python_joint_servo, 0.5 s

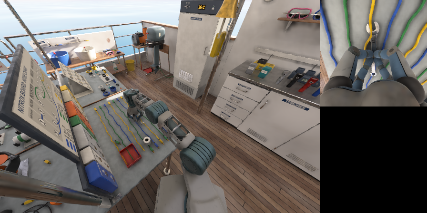R joints -17 -34 70 38 0 72 -56, 557 473 16, 0 0 -100, -29 96 0, 9, tips 0 -14 155, 14 0 155, 0 14 155, -14 0 155. Torso joints 583. Base. Head 9 45. Camera 20 176 738, 70 11 -71, 16 -99 0
arm.servo_j([-0.303, -0.595, 1.217, 0.668, 0.004, 1.255, -0.976])
arm.gripper.move(0.009)
arm.move_thumb(0.000, -0.014, 0.155)
arm.move_index(0.014, 0.000, 0.155)
arm.move_middle(0.000, 0.014, 0.155)
arm.move_ring(-0.014, 0.000, 0.155)
torso.move(0.583)
base.move(0.000, 0.000, 0.000)
head.move(0.162, 0.785)

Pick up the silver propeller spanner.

arm.servo_j([-0.150, -0.768, 1.072, 0.834, 0.003, 1.234, -0.955])
arm.gripper.move(0.000)
arm.move_thumb(0.000, -0.001, 0.147)
arm.move_index(-0.008, 0.000, 0.141)
arm.move_middle(0.000, -0.008, 0.141)
arm.move_ring(0.007, 0.000, 0.141)
